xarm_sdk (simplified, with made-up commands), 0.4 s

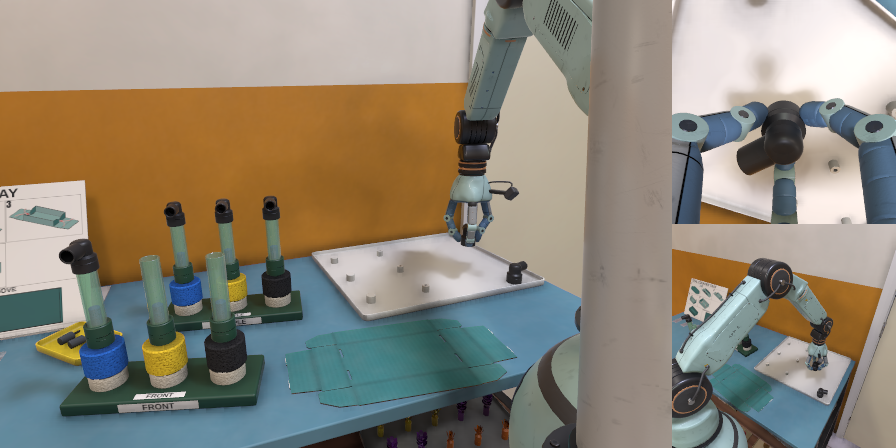R 462 -291 96, 0 0 -100, 22 97 0, 27, tips 0 -22 146, 19 11 146, -18 11 146. Base. Camera -154 449 406, 82 -50 -28, -53 -85 -3
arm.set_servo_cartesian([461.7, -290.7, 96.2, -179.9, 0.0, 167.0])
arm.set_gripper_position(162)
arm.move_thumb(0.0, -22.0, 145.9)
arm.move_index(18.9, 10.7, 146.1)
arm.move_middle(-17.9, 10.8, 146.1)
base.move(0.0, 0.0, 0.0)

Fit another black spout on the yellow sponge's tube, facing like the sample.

arm.set_servo_cartesian([458.8, -236.9, 155.3, -180.2, -0.5, 149.9])
arm.set_gripper_position(73)
arm.move_thumb(0.0, -10.0, 141.1)
arm.move_index(3.5, 2.0, 138.9)
arm.move_middle(-2.0, 1.7, 138.2)
base.move(0.0, -0.1, 0.0)
